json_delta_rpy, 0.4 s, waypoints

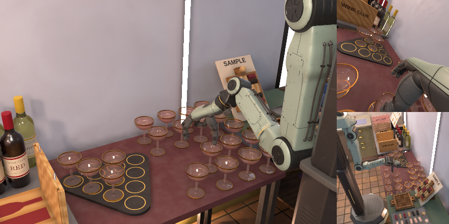R 474 30 893, 1 1 -100, 80 61 1, 95, tips 20 -1 149, 31 113 150, 8 113 150, -13 49 79. Base. Camera -546 779 1638, 77 -45 -45, -50 -87 2

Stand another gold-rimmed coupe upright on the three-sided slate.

{"arm": {"position": {"x": -12.7, "y": -46.3, "z": -13.3}, "rotation": {"roll": -0.5, "pitch": 0.4, "yaw": -0.1}, "thumb": {"thumb_x": 0.1, "thumb_y": 0.1, "thumb_z": 0.0}, "index": {"index_x": 0.0, "index_y": 0.2, "index_z": 0.0}, "middle": {"middle_x": 0.0, "middle_y": 0.2, "middle_z": 0.0}, "ring": {"ring_x": 0.0, "ring_y": 0.2, "ring_z": -0.7}}}
